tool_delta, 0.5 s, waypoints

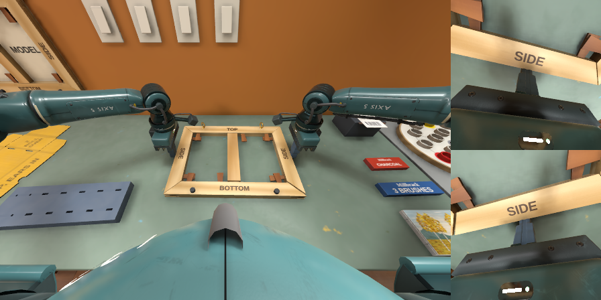R 240 399 351, 2 100 -1, 3 1 100, 0. L -184 398 353, -4 100 0, 1 0 -100, 0. Base. Head 0 47. Camera 1218, 0 73 68, 100 0 0

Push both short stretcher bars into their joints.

R507500500500502499500 L508501500500502501500 B500500500
